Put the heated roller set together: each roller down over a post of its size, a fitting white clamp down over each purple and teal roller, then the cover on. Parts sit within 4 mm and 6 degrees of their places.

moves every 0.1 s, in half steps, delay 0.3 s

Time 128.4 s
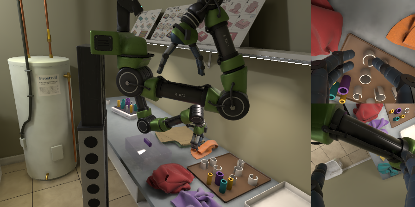C518 R521525430500600500599500515126t500425646i512574647m488574647e566549423 L567646512500600502561499579030t500524645i512477646m488477646e492627543

L537546393498510498500
L530552419
L521546449
L509530476
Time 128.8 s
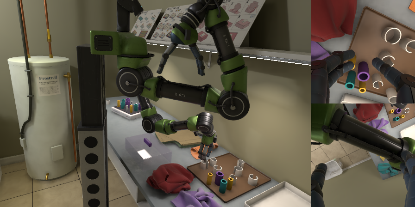C518 R521525430500600500599500515126t500425646i512574647m488574647e567549423 L574649490500600502569499573030t500524645i512477646m488477646e500620531

hold
hold
hold
hold
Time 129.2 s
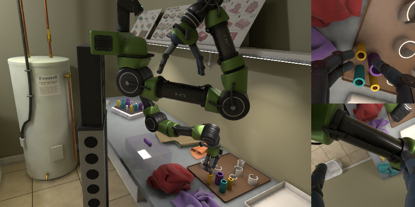C518 R521525430500600500599500515126t500425646i512574647m488574647e567549423 L578657478500600502570499571030t500524645i512477646m488477646e504615524

hold
hold
hold
L498498504
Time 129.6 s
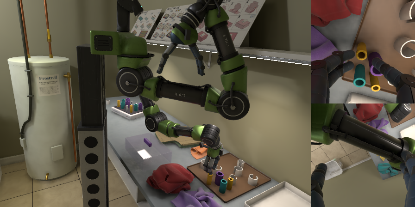C518 R521525430500600500599500515126t500425646i512574647m488574647e567549423 L578658478500600501570499571030t500524645i512477646m488477646e504615524

hold
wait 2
L496512500498500500500
L494526500
L492538500498500502500
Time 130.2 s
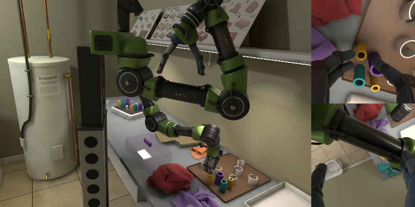C518 R521525430500600500599500515126t500425646i512574647m488574647e567549423 L578658479500600501570499571030t500524645i512477646m488477646e504615525

L494536500
L496528502
L498518502t500496500i500503500m500503500
Lt500495500i500504500m500504500
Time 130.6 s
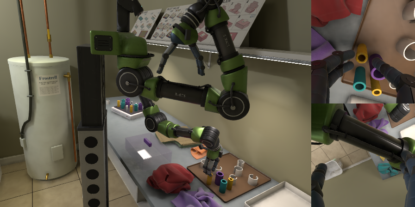C518 R521525430500600500599500515126t500425646i512574647m488574647e567549423 L578661478500600500570500571030t500524645i512477646m488477646e503616525

L498504502i500504500m500504500
Lt500495500i500504500m500504500
Lt500495500i500504500m500504500
Li500504500m500504500
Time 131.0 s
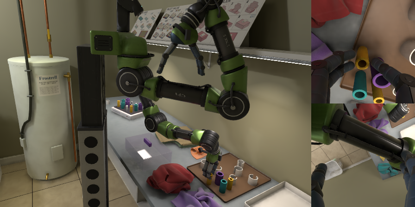C518 R521525430500600500599500515126t500425646i512574647m488574647e567549423 L578666478499600500570501571025t500521645i512479646m488479646e503616525

Lt500499500i500501500m500501500
Lt500496498i500502499m500503499
L498496502t500492497i500504498m500505498
L498480502t500492497i500505498m500506498
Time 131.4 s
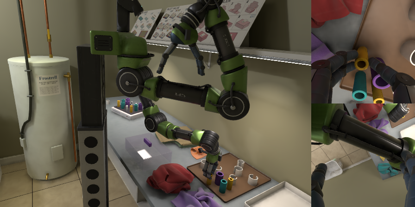C518 R521525430500600500599500515126t500425646i512574647m488574647e567549423 L578666478499600500570501571017t500517646i512483646m488482647e503616525

L496458506t500492497i500506498m500507498
L497426518
L495402534
L496394560500496500500
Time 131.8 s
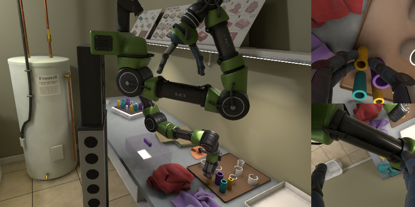C518 R521525430500600500599500515126t500425646i512574647m488574647e567549423 L578665478499600500570501571015t500516645i512484646m488483646e503616525

L492402584500494500500
L491420608500488500500
L490438624500484500500
L490460634500480500500
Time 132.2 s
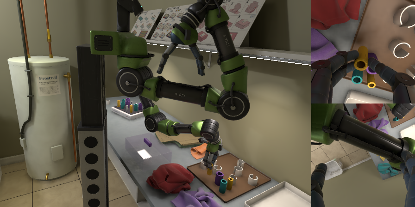C518 R521525430500600500599500515126t500425646i512574647m488574647e567549423 L578651483500600500570500572015t500515645i512484646m488483646e503617527

L490474638502480502500
L490486640502482502500
L490492640502482502500
L488496640502484500500
